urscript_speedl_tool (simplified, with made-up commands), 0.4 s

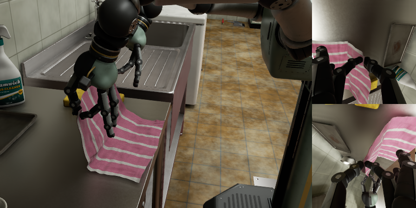R -111 351 926, -43 69 -58, 90 39 -20, 0, tips 0 -9 146, 23 78 145, 0 8 148, -23 77 145. L -157 353 660, -38 92 7, -90 -39 20, 0, tips 0 7 146, 23 -87 141, 0 -10 148, -23 -78 145. Camera 529, 2 45 89, 100 -4 0

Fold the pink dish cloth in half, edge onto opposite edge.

right: speedl(in_tool([0.079, 0.020, 0.086, 0.16, 0.02, -0.14]), a=5)
right: rq_move(255)
right: set_thumb([0.000, 0.000, 0.000])
right: set_index([0.000, 0.000, 0.000])
right: set_middle([0.000, 0.000, 0.000])
right: set_ring([0.000, 0.000, 0.000])
left: speedl(in_tool([-0.003, -0.017, 0.113, -0.20, 0.00, 0.00]), a=5)
left: rq_move(255)
left: set_thumb([0.000, 0.000, 0.000])
left: set_index([0.000, 0.000, 0.000])
left: set_middle([0.000, 0.000, 0.000])
left: set_ring([0.000, 0.000, 0.000])
